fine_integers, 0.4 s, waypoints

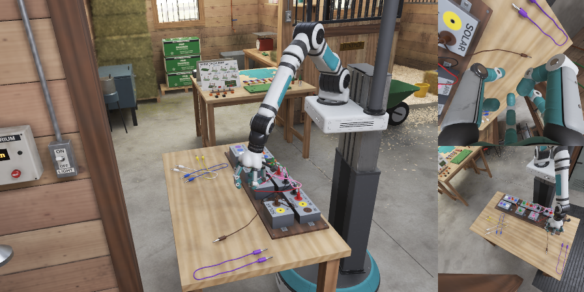R 527 425 210, 26 5 -97, 96 -14 25, 45, tips 0 -31 147, 26 -8 108, 18 24 147, -18 25 147, -25 -9 108. Base. Camera 627 1520 891, 0 -91 -42, -100 3 -5
52717,42498,21026,22480,19676,3388,4517,0,-3077,14671,2563,-834,10800,1812,2442,14662,-1802,2469,14678,-2542,-854,10782,0,0,0

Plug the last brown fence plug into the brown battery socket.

59998,45980,11744,17362,22939,5291,4495,0,-3096,14647,2594,-841,10773,1826,2445,14658,-1813,2475,14673,-2550,-861,10775,-3,1,0
